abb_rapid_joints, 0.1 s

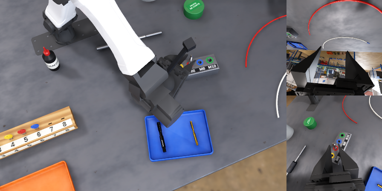R joints 22 28 106 50 37 85, 324 -21 69, -34 73 -60, 91 42 -1, 24. L joints -15 -13 117 54 66 -37, 335 329 127, 45 -30 -85, 46 88 -7, 75. Camera 695 -276 809, -40 13 -91, 39 92 -4
T_ROB_R: MoveAbsJ [21.5,28.4,105.9,50.3,36.8,84.7], vmax, fine, tool0;
T_ROB_R: g_MoveTo 23.7;
T_ROB_L: MoveAbsJ [-15.2,-12.9,116.5,53.8,66.3,-36.9], vmax, fine, tool0;
T_ROB_L: g_MoveTo 75.0;

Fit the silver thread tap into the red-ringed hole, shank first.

T_ROB_R: MoveAbsJ [21.5,28.6,105.4,50.3,36.8,84.7], vmax, fine, tool0;
T_ROB_R: g_MoveTo 35.3;
